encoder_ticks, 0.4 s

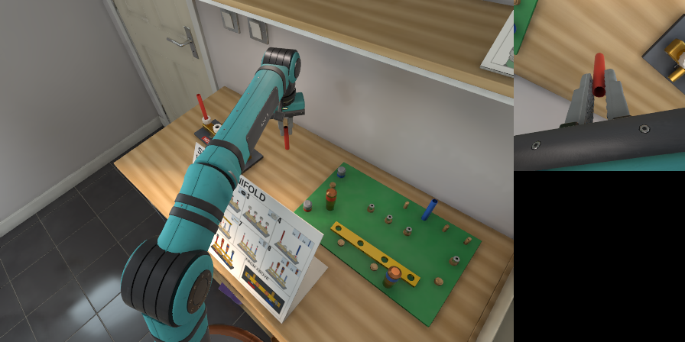R joints -27 13 77 0 89 -25, 707 334 175, 0 -1 -100, -80 60 -1, 14. Base. Camera 269 -177 833, 32 54 -78, 76 -64 -13
1736,2193,2930,2043,3066,1760,14,0,0,2048

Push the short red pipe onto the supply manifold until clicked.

1640,2223,2881,2048,3086,1924,8,0,0,2048
